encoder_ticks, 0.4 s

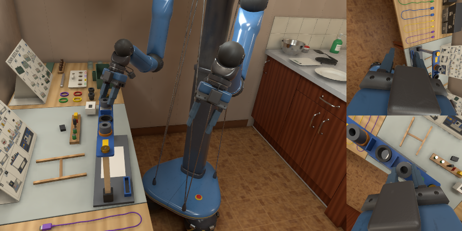R joints -7 7 118 -5 -95 8, 550 -177 282, 49 -3 -87, -5 -100 0, 38. L joints 10 30 104 11 -108 21, 643 275 390, 46 -10 -88, 36 -89 29, 51. Torso joints 820. Base. Camera 1264 504 813, -76 -39 -52, -50 86 8
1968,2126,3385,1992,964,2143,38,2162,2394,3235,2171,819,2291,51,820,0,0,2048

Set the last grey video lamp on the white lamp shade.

1969,2117,3372,1993,987,2144,28,2162,2395,3233,2171,819,2291,51,820,0,0,2048
